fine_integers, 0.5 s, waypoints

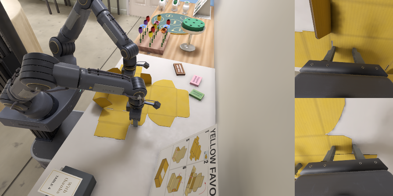R 564 -165 15, 0 7 -100, -1 -100 -7, 55. L 489 70 15, 0 0 -100, -1 -100 0, 55. Base. Camera 633 -644 686, -4 68 -73, 99 11 6
56400,-16502,1482,-30675,164,45,5543,48942,7035,1486,-31399,116,-14,5458,0,0,0

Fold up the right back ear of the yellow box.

56376,-15299,4518,-30525,112,98,5483,48958,7036,734,-31370,126,-5,5516,4,-13,1
